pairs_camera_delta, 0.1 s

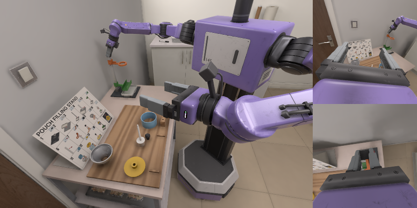R -355 -372 1114, -44 65 62, 16 -62 77, 26. L 3 -28 394, -79 -28 54, 61 -41 68, 94. Base. Camera 710, -6 -78 -62

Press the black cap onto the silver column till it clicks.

R: position x=+0 y=+3 z=+5 rotation rx=-0.1 ry=+0.5 rz=-0.5 grip=-26 | L: position x=-5 y=-1 z=+2 rotation rx=-0.1 ry=+0.2 rz=-0.2 | base forward=+0 left=+0 turn_left=+0.0
